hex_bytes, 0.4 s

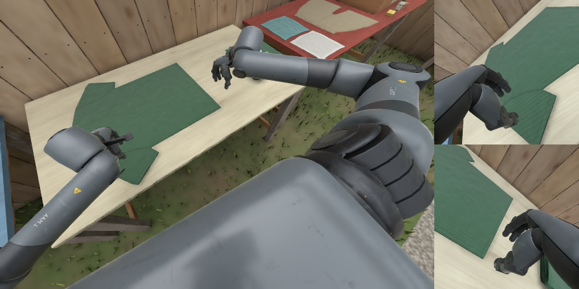R 21 455 563, 0 100 0, -58 0 81, 47, tips 17 16 124, 26 79 125, 6 79 124, -16 80 121. L -332 473 245, -1 100 0, 57 1 -82, 44, tips 17 -18 123, 26 -78 125, 6 -80 125, -16 -80 121. Base. Camera 1450, 0 87 49, 100 0 0

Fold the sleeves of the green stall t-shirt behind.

837A06B157F680276B7AC8007CD8027FE8207FB80080E80280080080071A83FACD8057F779A7A98008528067FF7E5800800800800800800800800800800
